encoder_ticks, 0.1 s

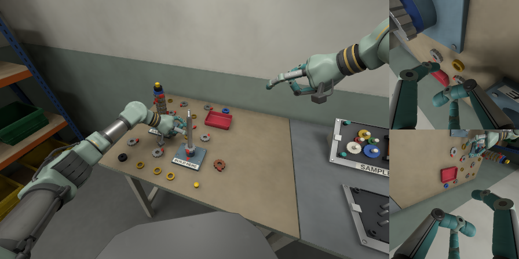R joints 96 78 -68 115 120 -84 34, 503 -348 312, 61 35 -71, 62 35 70, 65, tips 0 28 102, 41 23 147, -40 23 147. L joints 65 14 -64 59 113 -69 -32, 642 -48 36, 13 -73 -67, -12 66 -74, 55, tips 0 -28 102, 34 -20 147, -34 -20 147. Torso joints 313. Base. Head -9 43. Camera 108 -15 553, 72 -11 -68, -15 -99 0
3142,2930,1277,3351,3412,1094,2439,65,0,28,102,41,23,147,-40,23,147,2789,2208,1321,2719,3337,1267,1683,55,0,-28,102,34,-20,147,-34,-20,147,313,0,0,2048,1947,2535

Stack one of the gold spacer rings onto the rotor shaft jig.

3142,2930,1277,3351,3412,1094,2439,65,0,28,101,41,23,147,-41,23,146,2778,2207,1322,2718,3331,1275,1674,55,0,-28,103,34,-20,147,-35,-20,147,313,0,0,2048,1947,2535
